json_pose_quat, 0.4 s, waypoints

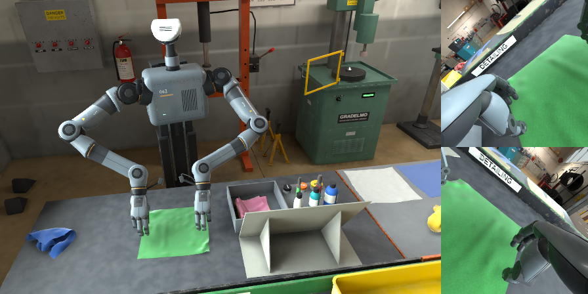R 490 -249 853, 1 -1 -100, 97 -24 1, 46, tips 17 15 124, 26 78 125, 6 78 125, -13 40 66. L 541 -28 855, 1 0 -100, -97 24 -1, 46, tips 17 -15 124, 26 -78 125, 6 -78 124, -13 -40 67. Base. Camera 1518 -219 1782, -83 24 -50, 30 95 -4
{"right": {"position": [0.490, -0.249, 0.853], "rotation": [0.006, 0.786, 0.618, 0.003], "gripper": 0.046, "thumb": [0.017, 0.015, 0.124], "index": [0.026, 0.078, 0.125], "middle": [0.006, 0.078, 0.125], "ring": [-0.013, 0.040, 0.066]}, "left": {"position": [0.541, -0.028, 0.855], "rotation": [0.001, -0.618, 0.786, -0.002], "gripper": 0.046, "thumb": [0.017, -0.015, 0.124], "index": [0.026, -0.078, 0.125], "middle": [0.006, -0.078, 0.124], "ring": [-0.013, -0.040, 0.067]}, "base": [0.000, 0.000, 0.000]}

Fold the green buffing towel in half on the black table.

{"right": {"position": [0.490, -0.249, 0.836], "rotation": [0.005, 0.785, 0.619, 0.003], "middle": [0.006, 0.079, 0.124]}, "left": {"position": [0.542, -0.028, 0.835], "thumb": [0.017, -0.016, 0.124], "index": [0.027, -0.078, 0.124], "middle": [0.006, -0.078, 0.125]}}
